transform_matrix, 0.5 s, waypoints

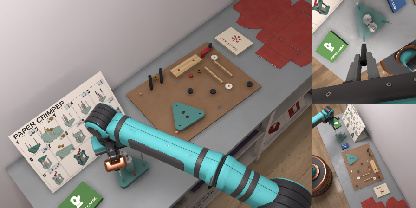R 484 379 246, 0 0 -100, -5 -100 0, 13. Camera -152 376 1403, 55 -14 -82, -34 -94 -7
matrix: 0.999 -0.051 -0.001 0.484 -0.051 -0.999 0.000 0.379 -0.001 0.000 -1.000 0.246; gripper: 0.013

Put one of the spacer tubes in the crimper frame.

matrix: 0.999 -0.041 0.003 0.484 -0.041 -0.999 -0.004 0.379 0.004 0.004 -1.000 0.231; gripper: 0.000
